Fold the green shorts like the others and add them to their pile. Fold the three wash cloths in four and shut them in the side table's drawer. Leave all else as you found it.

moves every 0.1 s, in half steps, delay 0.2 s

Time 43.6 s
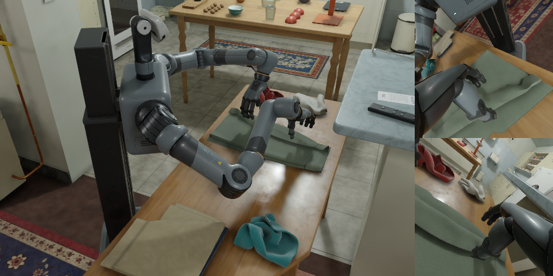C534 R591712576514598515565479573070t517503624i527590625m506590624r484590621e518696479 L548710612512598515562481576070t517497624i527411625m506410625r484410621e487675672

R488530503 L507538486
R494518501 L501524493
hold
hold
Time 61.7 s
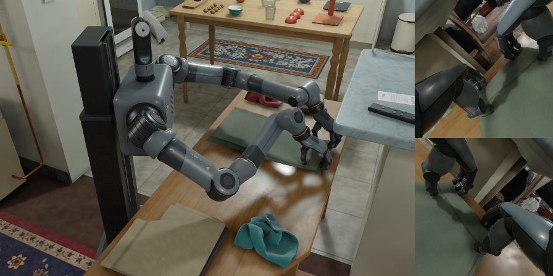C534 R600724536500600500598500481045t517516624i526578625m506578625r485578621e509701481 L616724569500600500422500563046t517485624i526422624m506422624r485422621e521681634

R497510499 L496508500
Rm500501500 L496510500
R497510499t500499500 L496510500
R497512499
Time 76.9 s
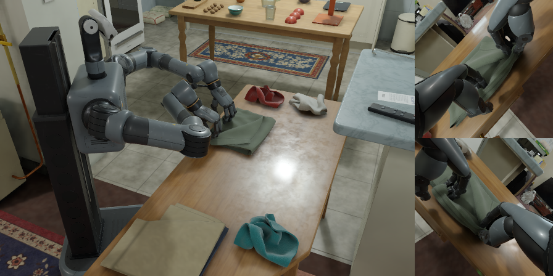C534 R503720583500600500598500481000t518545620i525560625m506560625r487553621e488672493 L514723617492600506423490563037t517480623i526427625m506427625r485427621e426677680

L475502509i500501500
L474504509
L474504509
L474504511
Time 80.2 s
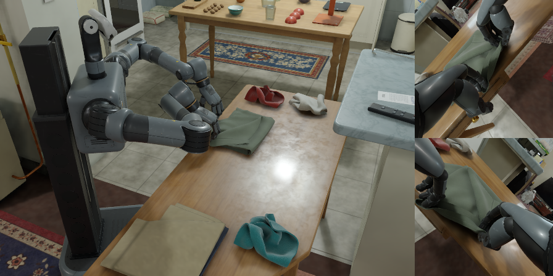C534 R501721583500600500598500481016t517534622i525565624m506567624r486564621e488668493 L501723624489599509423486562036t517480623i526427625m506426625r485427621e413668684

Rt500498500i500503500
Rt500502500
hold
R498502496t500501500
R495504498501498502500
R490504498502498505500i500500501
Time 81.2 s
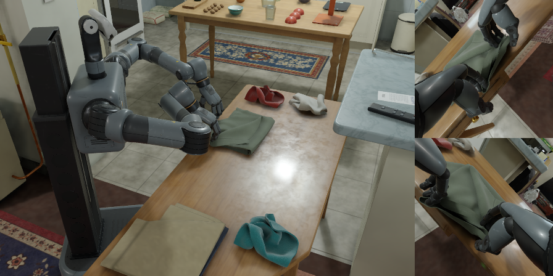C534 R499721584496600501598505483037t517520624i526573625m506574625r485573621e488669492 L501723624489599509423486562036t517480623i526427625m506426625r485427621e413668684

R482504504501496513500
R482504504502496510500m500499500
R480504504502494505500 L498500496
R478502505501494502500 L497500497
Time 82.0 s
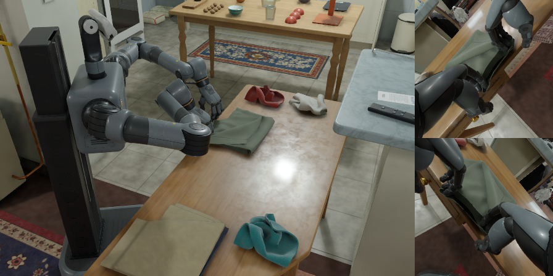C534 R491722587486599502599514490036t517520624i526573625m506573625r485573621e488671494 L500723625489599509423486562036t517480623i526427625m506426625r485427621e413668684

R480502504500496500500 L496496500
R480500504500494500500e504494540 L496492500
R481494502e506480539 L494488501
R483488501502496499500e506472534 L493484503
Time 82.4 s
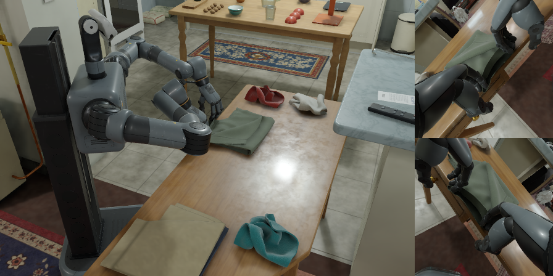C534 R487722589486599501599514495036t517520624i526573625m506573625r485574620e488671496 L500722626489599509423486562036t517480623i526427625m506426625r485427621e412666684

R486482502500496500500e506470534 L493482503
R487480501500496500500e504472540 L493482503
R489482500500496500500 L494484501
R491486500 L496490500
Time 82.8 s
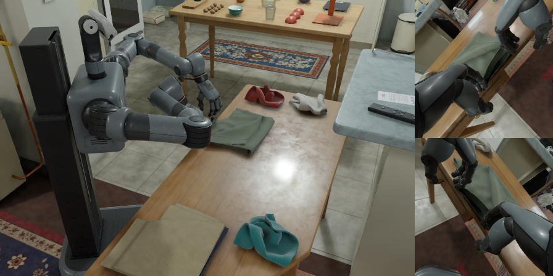C534 R484719590486599500599514497036t517520624i526573625m506573625r485574620e489666497 L499719627489599509423486562036t517480623i526427625m506426625r485427621e410663685

R495494498 L497496497
hold
hold
R498502496 L498502496
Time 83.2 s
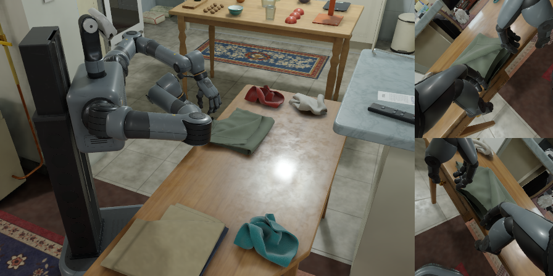C534 R482716590486599500599514498036t517520624i526573625m506573625r485574620e489664498 L498716627489599509423486562036t517480623i526427625m506426625r485427621e409661685

hold
Rt500499500i500501500m500501500r500500501 Lt500501500i500498500m500499500r500498500
R500496496500498500500t500493500i501506500m500507500r499506501 L498498496t500507500i501493500m500494500r499493500
R505490491t500488500i501512500m500512500r499511500 L500490496t500510500i501490500m500491500r499490500
R510484487500496500500t500484500i501515500m500516500r499514500 L502484495500502500500m500492500
R512478484500496500500r499511500 L504480494
R516476478500494500500 L506476493498502501500
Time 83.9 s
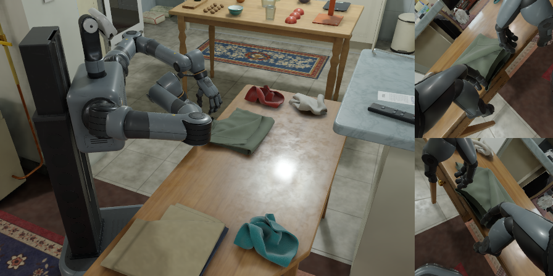C534 R483714589486599500599514500052t517513624i527581625m506581625r484581621e489663497 L498715627489599509423486562050t517487623i527420625m506420625r484419621e409660685

R520476471500494500500m500502500 L509474492499504503500
R525480467502494499500 L516474491
R527484466501494497500 L519478488500502500500
R531488462 L519482488500502500500
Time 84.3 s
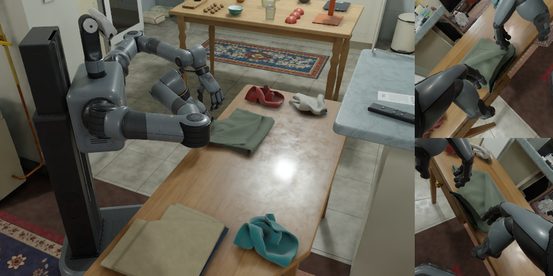C534 R487709585486599499599514504070t517503624i527590625m506590625r484590621e488661491 L500709627489599509425486564056t517490623i527417625m506417625r484417621e411660684

R534490457499498498500 L519486488500504500500
R539492450501498497500 L523490483502506499500
R541494445501498497500e491486474 L525492478502510499500
R543496440501498497500 L531492471500512500500
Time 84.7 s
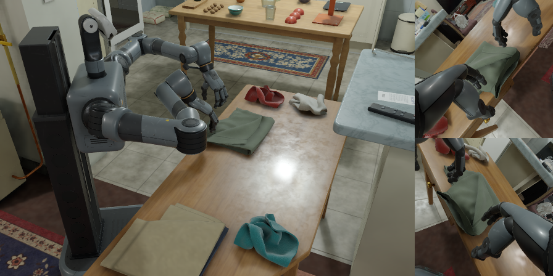C534 R494706577488599499599512507070t517503624i527590625m506590625r484590621e486659481 L505706625489599509426486566056t517490623i527417625m506417625r484417621e417663684

R547494438500498496500 L536494462501514502500
R548494435500498496500 L542494451503514501500
R546498436501498497500 L543496444502514499500e566520467
R544498435501498497500 L544496441502514499500e563516464
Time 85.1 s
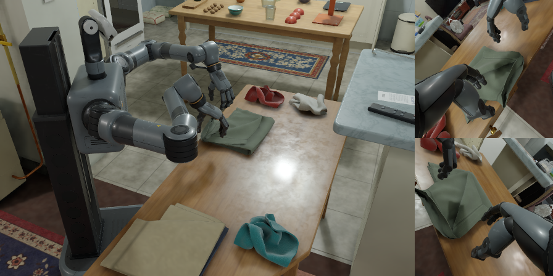C534 R506704563491600499599509509070t517503624i527590625m506590625r484590621e477657464 L513704617489599510434485573056t517490623i527417625m506417625r484417621e432670678

R541500439501498497500 L544496441502514499500e561514460
R540500441501498497500 L542498440500514500500e555512461
R537500445500500496500 L538498442500514500500
R531502447 L532500444502512499500
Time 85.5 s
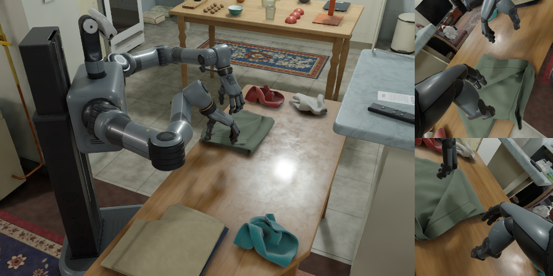C534 R514704552492600499599508511070t517503624i527590625m506590625r484590621e471655456 L522703607490599512441484579056t517490623i527417625m506417625r484417621e443672672

R530502448503502497500 L529502446502512499500
R528502449503502497500 L525504448499512498500
R528502449500502496500 L522506447499512498500
R528502449500504496500 L522508445502512499500
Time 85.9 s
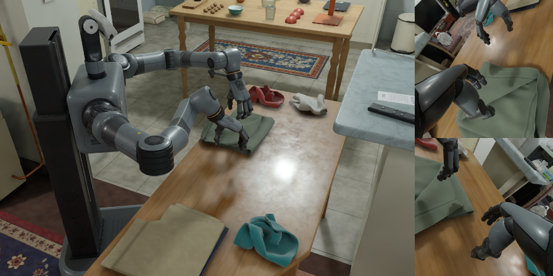C534 R522704541495600500599505510070t517503624i527590625m506590625r484590621e464654449 L530703596491599514449483584056t517490623i527417625m506417625r484417621e455673662

R526504449 L519512444502512499500
R524504450501502497500 L518512442500512500500
R522504451500502496500 L515514443500510500500
R520504456500504496500 L514514446502510499500
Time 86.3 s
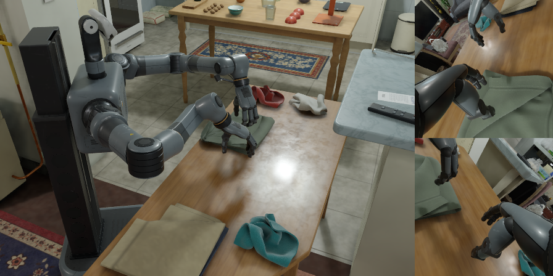C534 R528704531497600499600503508070t517503624i527590625m506590625r484590621e458653444 L535705584492599515457483589056t517490623i527417625m506417625r484417621e462673652

R515506460 L511516449502510499500
R513506466501502497500 L506514458500508500500
R510506474 L503510468499506498500
R505504482 L502506480499504498500
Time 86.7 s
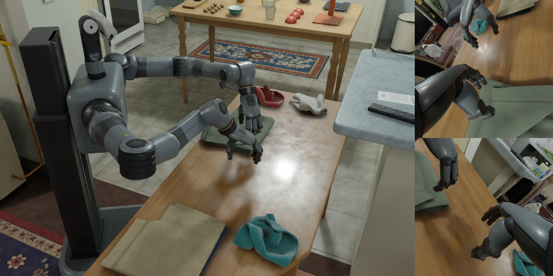C534 R532705523499600499600501506070t517503624i527590625m506590625r484590621e453652441 L538708573492598516464482592056t517490623i527417625m506417625r484417621e468674643

hold
hold
hold
hold
R498502495502500499500
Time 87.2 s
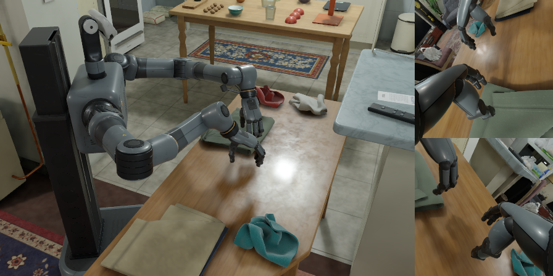C534 R534705521500600499600500506070t517503624i527590625m506590625r484590621e451651440 L539709570494599516466483592056t517490623i527417625m506417625r484417621e469674639

L497500499
hold
R498502496
hold
hold
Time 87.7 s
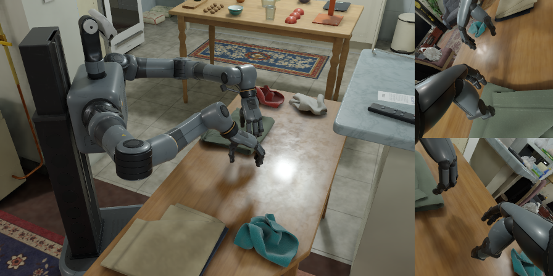C534 R533705521500600500600500506070t517503624i527590625m506590625r484590621e451651440 L539709570494599516466483592056t517490623i527417625m506417625r484417621e469674639

L499508498t500499500i500501500m500501500r500501500
L499514498502502499500
L498520496
L498522496
L499524498
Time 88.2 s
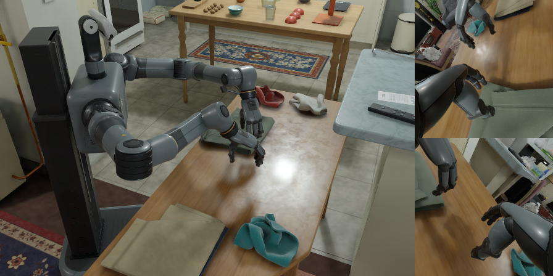C534 R533705521500600500600500506070t517503624i527590625m506590625r484590621e451651440 L539711570494598516467483593054t517489623i527418625m506418625r484418621e469675639

L499524498
L497524497
L497522497
L498518496
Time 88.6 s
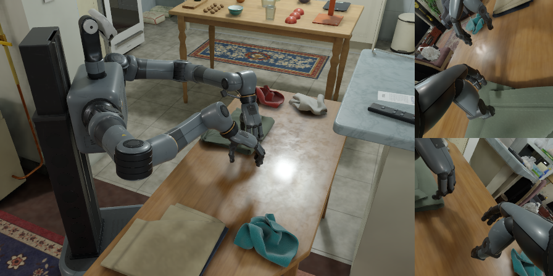C534 R533705521500600500600500506070t517503624i527590625m506590625r484590621e451651440 L539716570494598516467483593054t517489623i527418625m506418625r484418621e469677639

L499516498
L497516499
L497514499
L496510502e495500513
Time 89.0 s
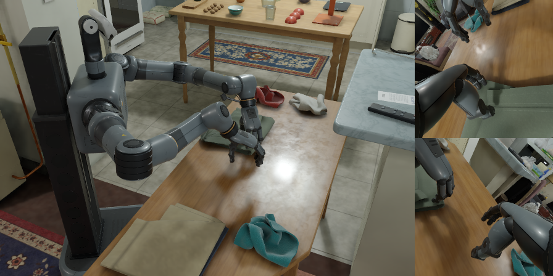C534 R533705521500600500600500506070t517503624i527590625m506590625r484590621e451651440 L539719570494598516467483593054t517489623i527418625m506418625r484418621e468679639

L496508506
L494506511
L492506512
L493502514
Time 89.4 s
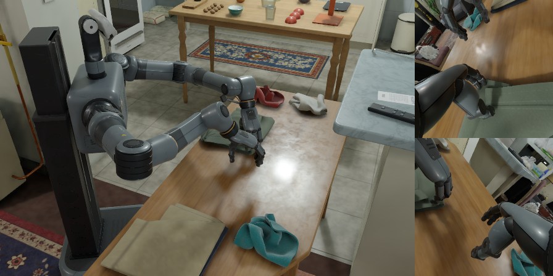C534 R533705521500600500600500506070t517503624i527590625m506590625r484590621e451651440 L539721571494598516467483593054t517489623i527418625m506418625r484418621e468679640

L492502517
L490502517
L490502517
L493502514
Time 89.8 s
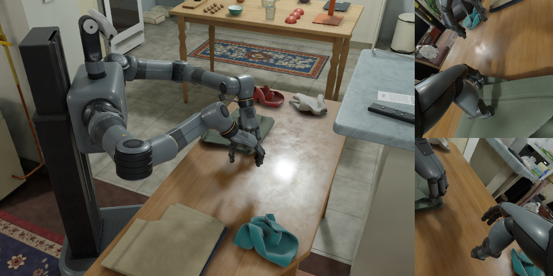C534 R533705521500600500600500506070t517503624i527590625m506590625r484590621e451651440 L537722575494599516467483593054t517489623i527418625m506418625r484418621e466680643

L494502511
hold
hold
hold
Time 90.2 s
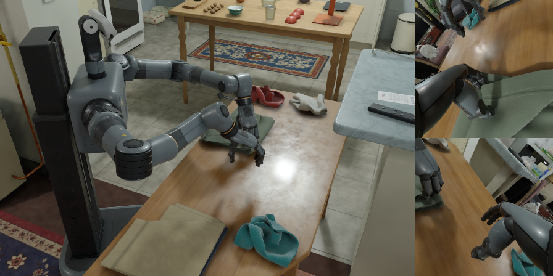C534 R533705521500600500600500506070t517503624i527590625m506590625r484590621e451651440 L536722578494599516467483593054t517489623i527418625m506418625r484418621e464680646

hold
Lt500499500
Lt500496500i500502500m500501500r501506500
Lt500486499i499507499m500504499
Lt500496500i500503500m500502500r500504500
Lt501486498i499508499m500506499r500504500
Lt500503500i500501500m500502500r500500501
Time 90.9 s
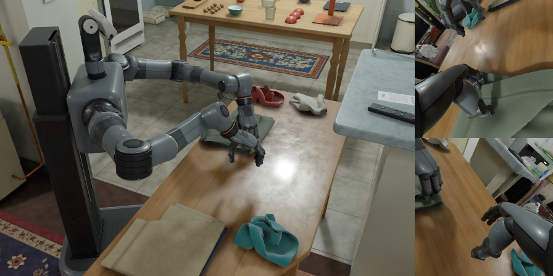C534 R533705521500600500600500506070t517503624i527590625m506590625r484590621e451651440 L536722578494598516467483593049t517485623i527420625m506419625r485422621e464680646

Lt500498500i500502500m500501500r500504500
Lt500492499i500506500m500503500r500504500
Lt500501500i500500501m500500501r500503500
Lt500492499i500505500m500504500r500503500
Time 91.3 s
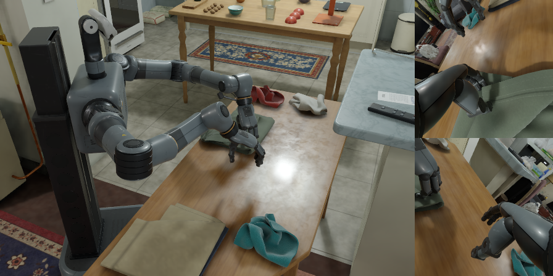C534 R533705521500600500600500506070t517503624i527590625m506590625r484590621e451651440 L536722578494598516467483593039t517479623i526424624m506423624r485425621e464680646

Lt499505501i500500501m500500501r500501500
Li500501500m500502500r500502500
Lt500498500i500504499m500502499r500505500
Lt500499501i500504500m500503500r500503500
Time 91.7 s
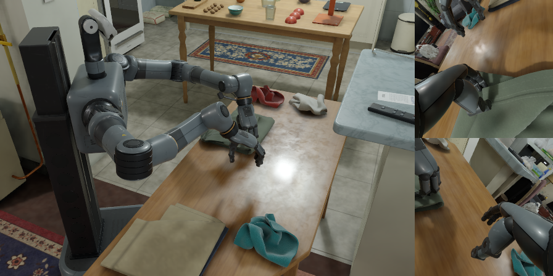C534 R533705521500600500600500506070t517503624i527590625m506590625r484590621e451651440 L536722578494598516467483593032t517475623i526428625m506425625r485428621e464680646

Li500503500m500505500
hold
Lt500494499i500504499m500502500r500503500
Lt501485496i499510498m500503499r500505500
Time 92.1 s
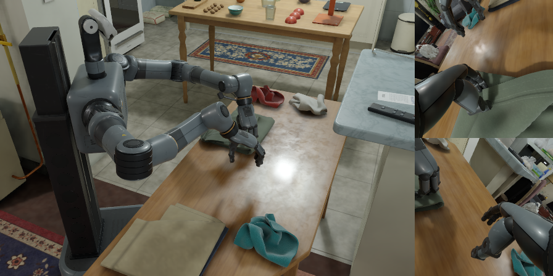C534 R533705521500600500600500506070t517503624i527590625m506590625r484590621e451651440 L536722578494598516467483593029t517475624i526431625m506429625r485431621e464680646

Lt500499500i500501500m500502500r500503500
Lt501491498i500506499m500504499r500504500
Lt502484494i499509497m500507498
Lt503472488i499516494m500509497r500503500
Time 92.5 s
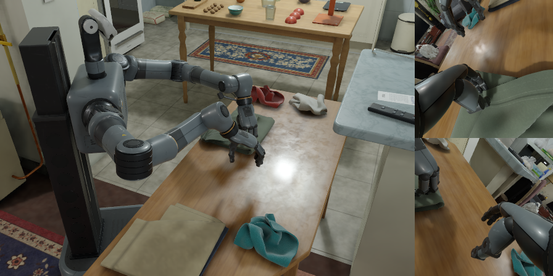C534 R533705521500600500600500506070t517503624i527590625m506590625r484590621e451651440 L536722578494598516467483593017t517468622i525436624m506432624r486435621e464680646

Li499514495m500508498r500503500
Lt502484493m500506499r500503500
Lt503485493i499513495r500503500
Lt503485493i499514495m500505499r500503500
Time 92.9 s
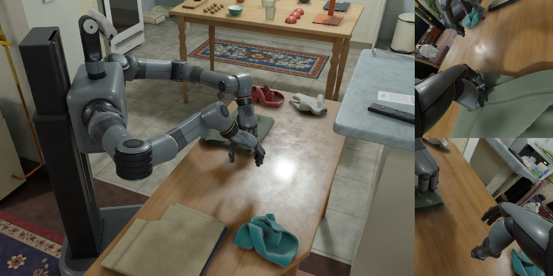C534 R533705521500600500600500506070t517503624i527590625m506590625r484590621e451651440 L536722578494598516467483593000t517454618i525441623m506440622r486439621e464680646

Lt503484493i499516495m500505499r500503500
Lt503484492i499516494
Lt503483492i499517494m500504499r500503500
Lt503482491i498518493m500504499
Lr500502500
Li498520492m500503499r500502500
Lt504483491r500502500
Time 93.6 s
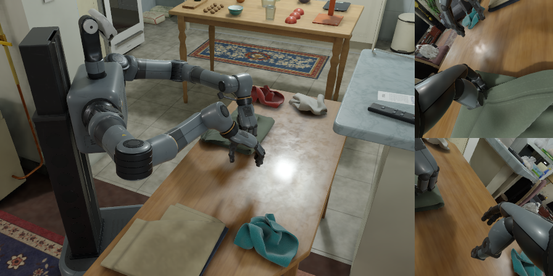C534 R533705521500600500600500506070t517503624i527590625m506590625r484590621e451651440 L536722578494598516467483593000t517451618i525440624m506446622r487445621e464680646

Lm500503499
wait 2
L496494502t504482491i498520492
L495488504497498499500
L494482507495498498500r500501500
L493480510495500498500i498521492m500503499
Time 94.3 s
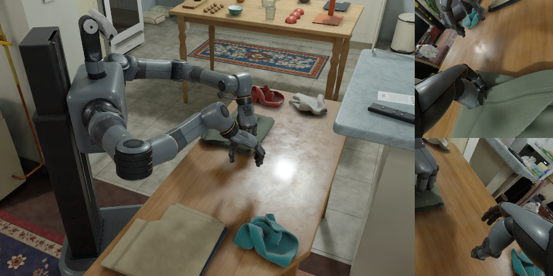C534 R533705521500600500600500506070t517503624i527590625m506590625r484590621e451651440 L536721579494599516466483593000t517451619i525440625m506447622r487446621e464680647

L493478510495500498500t504482490i498522491
L493480510493500499500r500501500
L493482510495500498500t504481490m500504498
L494486507495500498500r500501500
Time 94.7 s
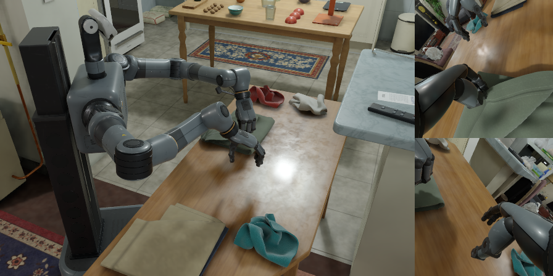C534 R533705521500600500600500506070t517503624i527590625m506590625r484590621e451651440 L535716581496599511466489593000t517450619i525441625m506448622r487447621e462679651

L496492502
Li498522491
hold
hold
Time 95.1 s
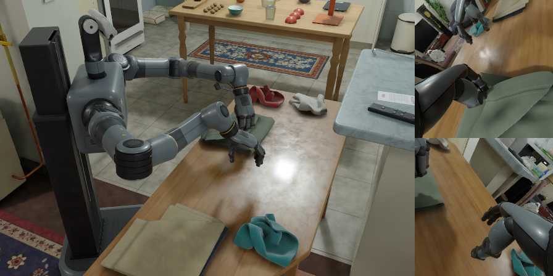C534 R533705521500600500600500506070t517503624i527590625m506590625r484590621e451651440 L534713582497600508466491593000t517450619i525441625m506448622r487448621e461679653

L494492501r500501500
L487482506497500499500
L482474510
L481470512496500500500
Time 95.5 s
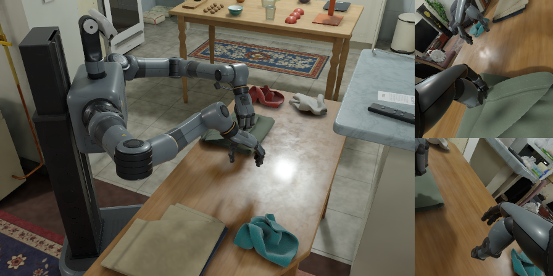C534 R534705521500600500600500506070t517503624i527590625m506590625r484590621e451651440 L534712583497600508466492594000t517450619i525441625m506448622r487449621e460679653

L480466515495500498500
L478468519495500498500
L477470521493500499500
L475476522493500499500
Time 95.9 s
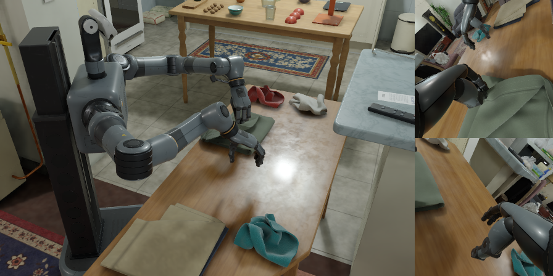C534 R534705521500600500600500506070t517503624i527590625m506590625r484590621e451651440 L530705586499600504465496594000t517450619i525441625m506448622r487449621e457678657

L477486523493500499500
L477492523493500499500
L479498527492500497500e459502535
L477504527492500497500e458504534
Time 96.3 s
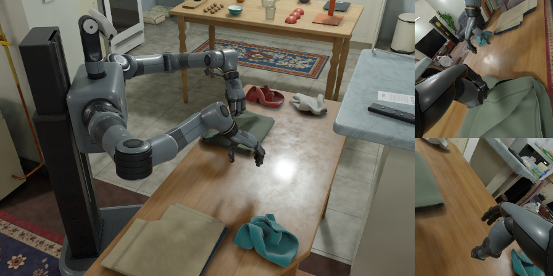C534 R533705521500600500600500506070t517503624i527590625m506590625r484590621e451651440 L525700592501600497465503594000t517450619i525441625m506448622r487449621e450678665

L477512532493500499500
L478516534493498499500
L480518535492498497500
L480520535492500497500
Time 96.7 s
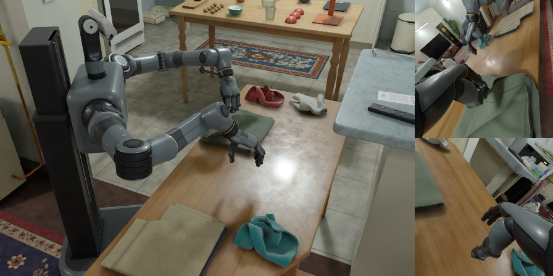C534 R533705521500600500600500506070t517503624i527590625m506590625r484590621e451651440 L521702598503600492465508593000t517450619i525441625m506448622r487449621e444678670

L480522535493500499500
L481524532493500499500
L482526530492500497500
L483526527495500498500
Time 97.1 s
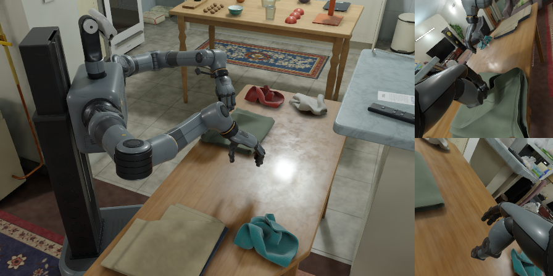C534 R533705521500600500600500506070t517503624i527590625m506590625r484590621e451651440 L517706606505599486465515593000t517450619i525441625m506448622r487449621e434680676

L484526524495500498500
L484528524495500498500
L484532522495500498500
L485534522495500498500
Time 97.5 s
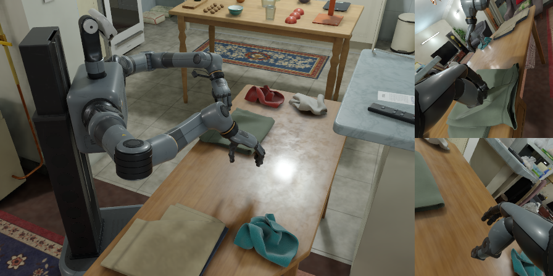C534 R533705521500600500600500506070t517503624i527590625m506590625r484590621e451651440 L514711612507598481466520592000t517450619i525441625m506448622r487449621e425682679

L487532521495500498500
L488530516495500498500
L490526511496500500500
L494520507
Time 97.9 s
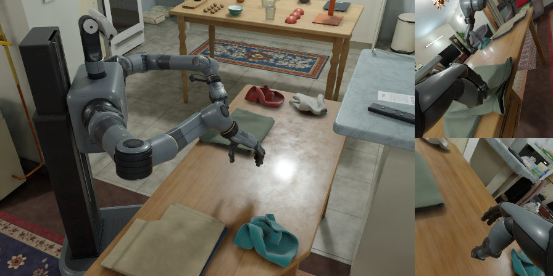C534 R533705521500600500600500506070t517503624i527590625m506590625r484590621e451651440 L511718617509597477466525591000t517450619i525441625m506448622r487449621e418684680

L496512502500500500500
L497504499
hold
hold
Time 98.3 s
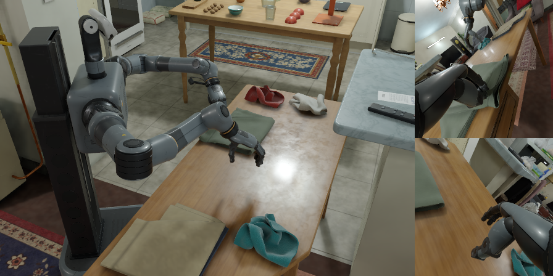C534 R533705521500600500600500506070t517503624i527590625m506590625r484590621e451651440 L510721619509596475466527590000t517450619i525441625m506448622r487449621e415686681

L497502503
L494504507
L493504505
hold
